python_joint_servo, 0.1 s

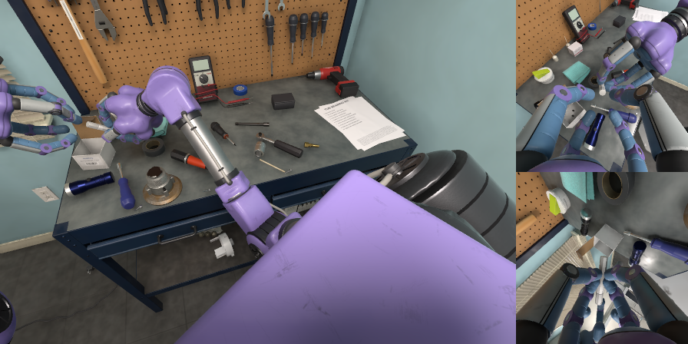R joints 26 1 106 54 -97 -83, 742 -154 1082, 72 40 -57, -50 87 -1, 7, tips 0 -13 176, 15 4 177, 3 13 176, -14 -5 176. L joints 61 -12 56 86 -126 117, 748 -68 1141, 3 -74 -67, -68 -50 53, 44, tips 0 32 179, 32 0 179, 0 -32 179, -33 0 179. Camera 75 -55 1526, 46 -46 -76, -71 -71 0
right.servo_j([0.448, 0.009, 1.848, 0.943, -1.695, -1.444])
right.gripper.move(0.007)
right.move_thumb(0.000, -0.013, 0.176)
right.move_index(0.015, 0.004, 0.177)
right.move_middle(0.003, 0.013, 0.176)
right.move_ring(-0.014, -0.005, 0.176)
left.servo_j([1.056, -0.207, 0.984, 1.510, -2.203, 2.035])
left.gripper.move(0.044)
left.move_thumb(0.000, 0.032, 0.179)
left.move_index(0.032, 0.000, 0.179)
left.move_middle(0.000, -0.032, 0.179)
left.move_ring(-0.033, 0.000, 0.179)

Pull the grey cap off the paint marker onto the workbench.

right.gripper.move(0.000)
right.move_thumb(0.000, -0.004, 0.170)
right.move_index(-0.003, 0.000, 0.165)
right.move_middle(0.000, -0.004, 0.165)
right.move_ring(0.003, 0.000, 0.165)
left.servo_j([1.073, -0.268, 0.979, 1.366, -2.211, 2.086])
left.gripper.move(0.034)
left.move_thumb(0.000, 0.026, 0.179)
left.move_index(0.026, 0.000, 0.179)
left.move_middle(0.000, -0.026, 0.179)
left.move_ring(-0.027, 0.000, 0.179)
